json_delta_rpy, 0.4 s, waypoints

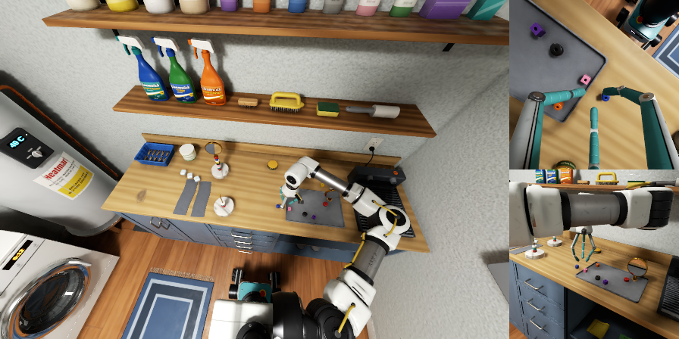R 522 -143 73, 0 1 -100, -3 100 1, 38, tips 0 -25 199, 22 13 200, -22 13 199. Camera 108 -2 967, 58 5 -82, 7 -100 0

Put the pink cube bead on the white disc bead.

{"arm": {"position": {"x": -12.1, "y": -30.4, "z": -16.9}, "rotation": {"roll": -0.5, "pitch": 0.1, "yaw": -1.8}, "thumb": {"thumb_x": 0.0, "thumb_y": 0.6, "thumb_z": 0.0}, "index": {"index_x": -0.1, "index_y": -0.1, "index_z": 0.1}, "middle": {"middle_x": -0.1, "middle_y": 0.0, "middle_z": -0.1}}}
